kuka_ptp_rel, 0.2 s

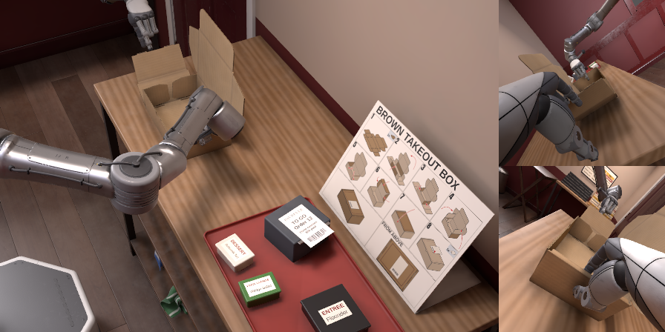R joints 65 54 -66 86 123 -53 -60, 670 -147 56, 1 22 -98, 3 98 22, 0, tips 18 43 131, 18 61 134, 7 49 67, -12 46 60. L joints 78 60 -117 59 12 73 57, 676 289 103, 0 -46 -89, -1 89 -46, 52, tips 11 -4 136, 16 -96 137, 7 -47 78, -11 -43 70. Torso joints 716. Base. Camera 162 -1462 1333, 32 64 -70, 89 -45 -1

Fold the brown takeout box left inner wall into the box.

R: GRIP(0.1)
L: PTP_REL {A1 -0.77, A2 -0.29, A3 0.92, A4 1.21, A5 0.61, A6 -1.57, A7 -0.52}
L: GRIP(58.3)
L: SET_thumb({thumb_x 0.9, thumb_y 4.8, thumb_z -1.5})
L: SET_index({index_x -0.2, index_y -4.4, index_z -1.7})
L: SET_middle({middle_x 0.0, middle_y 0.6, middle_z 1.9})
L: SET_ring({ring_x -0.6, ring_y 0.0, ring_z 1.6})
